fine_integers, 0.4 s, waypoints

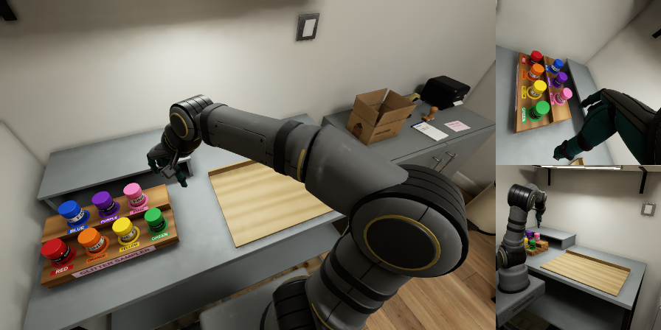R 415 165 1086, 0 0 -100, 77 63 0, 51, tips 13 -4 104, 13 83 105, 6 36 62. Base. Camera 14 128 1485, 65 -27 -71, -38 -93 0
41507,16487,108638,13467,28360,-62,5112,1262,-431,10437,1286,8266,10535,562,3617,6197,0,0,0

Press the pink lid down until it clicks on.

done
